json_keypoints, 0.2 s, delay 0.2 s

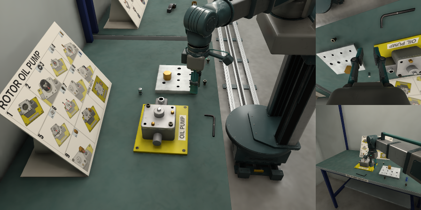R 465 506 943, 0 0 -100, 21 98 0, 28. Base. Camera 502 1197 1477, 10 -74 -67, -99 -10 -3
{"arm": {"points": [465.1, 506.2, 1063.1, 460.2, 482.8, 943.0, 470.3, 529.8, 943.1]}, "base": [0.0, 0.0, 0.000]}

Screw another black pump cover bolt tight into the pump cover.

{"arm": {"points": [423.8, 406.8, 1039.7, 433.5, 385.1, 919.6, 414.1, 429.1, 919.7]}, "base": [0.0, -0.3, 0.000]}
